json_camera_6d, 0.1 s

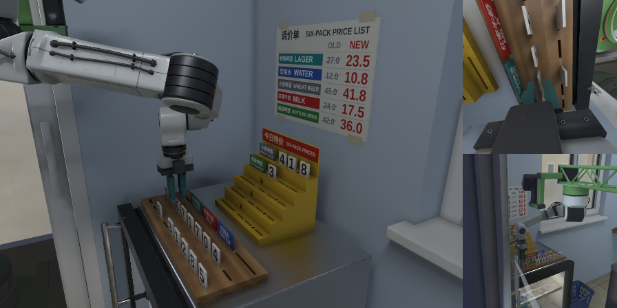R -162 119 992, 1 95 30, -89 15 -43, 21. Base. Camera 492, -1 -95 -30
{"arm": {"position": [-0.162, 0.119, 0.992], "rotation": [0.454, 0.263, -0.851, -0.891, 0.147, -0.430], "gripper": 0.021}, "base": [0.000, 0.000, 0.000]}

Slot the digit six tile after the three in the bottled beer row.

{"arm": {"position": [-0.162, 0.130, 0.996], "rotation": [0.454, 0.263, -0.851, -0.891, 0.147, -0.430], "gripper": 0.021}, "base": [0.000, 0.000, 0.000]}
